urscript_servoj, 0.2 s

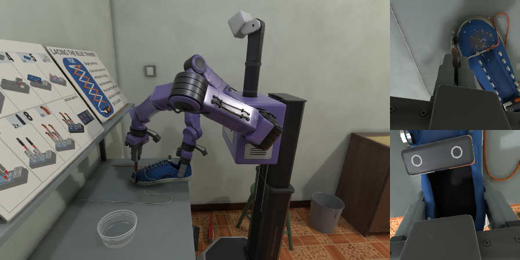R joints 137 -7 38 131 -94 -33 134, 349 -45 44, 28 3 -96, 8 -100 -1, 73. L joints 122 19 51 94 -47 -61 47, 543 43 157, 18 -15 -97, -50 -87 4, 9. Torso joints 738. Base. Camera 321 885 567, -4 -95 -31, -100 4 2
servoj([2.3920, -0.1151, 0.6648, 2.2886, -1.6443, -0.5711, 2.3472]) # right
rq_move(58) # right
servoj([2.1326, 0.3328, 0.8983, 1.6379, -0.8143, -1.0711, 0.8143]) # left
rq_move(231) # left
set_torso([0.738])
set_base([0.000, 0.000, 0.0000])

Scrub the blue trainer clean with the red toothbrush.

servoj([2.3679, -0.1246, 0.6529, 2.2718, -1.6567, -0.5659, 2.3389]) # right
rq_move(85) # right
servoj([2.1705, 0.2896, 0.8534, 1.6262, -0.6878, -1.1081, 1.0973]) # left
rq_move(255) # left
set_base([0.000, 0.000, -0.0006])
